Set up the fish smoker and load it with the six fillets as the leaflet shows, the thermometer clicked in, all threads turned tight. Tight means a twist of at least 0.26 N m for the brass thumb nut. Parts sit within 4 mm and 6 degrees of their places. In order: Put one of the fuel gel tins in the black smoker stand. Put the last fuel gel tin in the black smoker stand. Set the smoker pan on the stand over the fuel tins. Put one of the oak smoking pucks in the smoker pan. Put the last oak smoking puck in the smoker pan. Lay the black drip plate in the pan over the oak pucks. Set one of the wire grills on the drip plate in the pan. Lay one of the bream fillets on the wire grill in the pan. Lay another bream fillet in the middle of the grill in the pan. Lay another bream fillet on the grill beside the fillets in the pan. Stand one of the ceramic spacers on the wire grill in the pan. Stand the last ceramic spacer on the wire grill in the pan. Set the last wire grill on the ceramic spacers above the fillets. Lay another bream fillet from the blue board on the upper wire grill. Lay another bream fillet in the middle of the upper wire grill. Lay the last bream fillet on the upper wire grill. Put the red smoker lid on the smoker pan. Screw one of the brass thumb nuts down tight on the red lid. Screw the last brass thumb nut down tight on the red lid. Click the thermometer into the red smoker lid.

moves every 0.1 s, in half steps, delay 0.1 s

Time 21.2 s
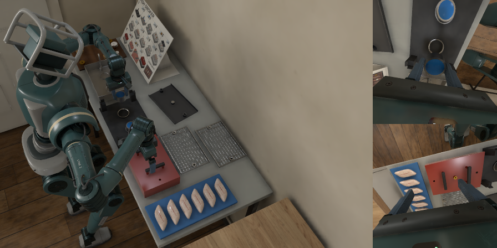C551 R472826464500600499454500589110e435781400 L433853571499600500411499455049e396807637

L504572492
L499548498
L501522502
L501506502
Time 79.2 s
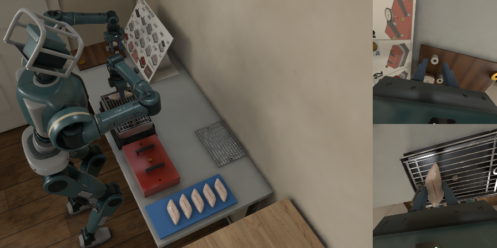C551 R435847570501600499545499411038e475789508 L415869679500600500411500454036e347799650

R500534500
R500526500
R500516500
R498506501500500500508
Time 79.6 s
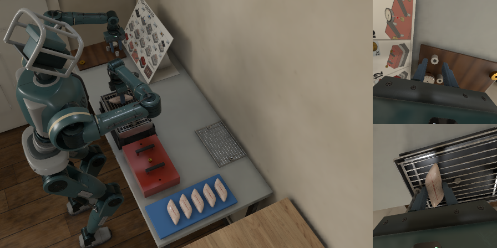C551 R435853570501600500544499410038e475792508 L415869679500600500411500454036e347799650

hold
R500502500
hold
hold
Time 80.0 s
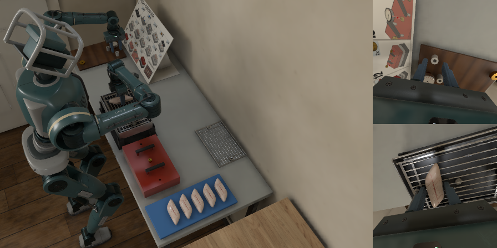C551 R435854570501600500544499410046e475793508 L415869679500600500411500454036e347799650

hold
R500474500 L500490500
R500448500 L500484500
R502422495 L500496500
R508408486500496500500 L500512500501500502500
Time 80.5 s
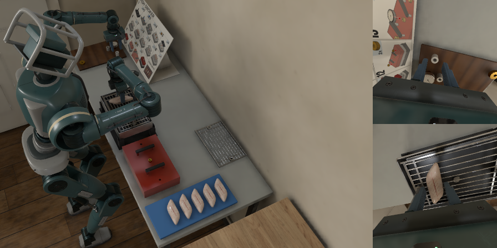C551 R435849570501600500544499410046e475790508 L415867679500600500411500454036e346798650

R517410466500488500500 L500514500
R528424445498482501500
R538448424498476501500
R542472412500470500500
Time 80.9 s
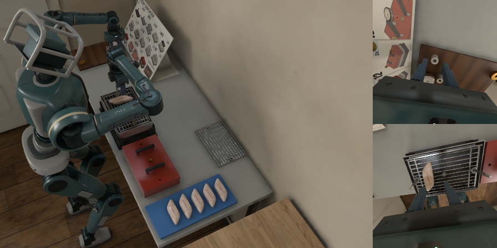C551 R438830563501600500551499414046e478781500 L415869679500600500411500454036e347799650

R544492407500468500500
R546508406498468501500
R544518407498470501500
R544524407500470500500
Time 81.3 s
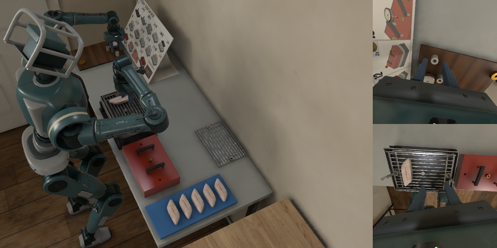C551 R448827543501600500570500428046e483782478 L415869679500600500411500454036e347799650

R545526408499468498500
R545528408497468499500
R545528408498470501500
R543526409500470500500
